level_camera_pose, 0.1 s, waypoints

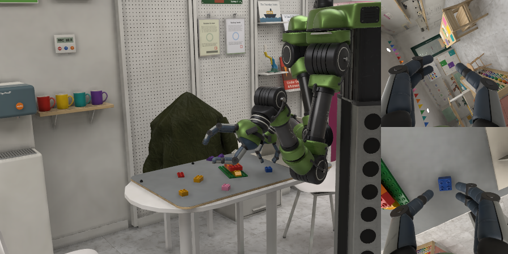R 365 618 2105, 0 100 0, 100 0 6, 42, tips 0 -30 145, 12 29 146, -12 29 147. L 48 310 1178, -92 29 -26, 38 84 -39, 43, tips 0 30 145, 12 -29 146, -12 -29 146. Base. Camera 1422, -1 20 98, 100 4 0
R591654776500600500600500506042t500500500i500500500m500500500 L512577545408529474538584461043t500500500i500500500m500500500 B500500500

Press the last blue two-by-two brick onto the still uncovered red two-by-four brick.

R591655776501600500600499507041t500501500m500499499 L512577545408530474539583461043
